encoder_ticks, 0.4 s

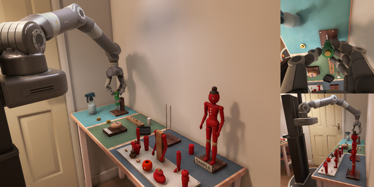R joints -38 71 -18 56 3 65 22, 685 356 855, 0 0 -100, 94 -33 0, 34, tips 0 -28 176, 30 20 176, 0 30 179, -30 20 176. Torso joints 844. Base. Camera -157 -782 1243, 66 70 -28, 72 -69 -5
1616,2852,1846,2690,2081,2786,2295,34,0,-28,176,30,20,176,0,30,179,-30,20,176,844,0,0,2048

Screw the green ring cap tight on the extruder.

1561,2873,1727,2691,2204,2815,2813,19,0,-15,172,30,20,176,0,18,176,-30,19,176,844,0,0,2048
